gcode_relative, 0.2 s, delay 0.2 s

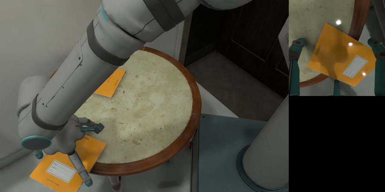R 671 146 522, -1 -4 -100, 31 95 -4, 184, tips 0 -105 179, 92 53 179, -91 53 179. Camera 404 434 1198, 10 -62 -77, -99 -15 0

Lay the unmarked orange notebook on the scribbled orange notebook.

M100 (index) -2.3 -1.7 0.7
M100 (middle) 3.9 -1.9 1.0
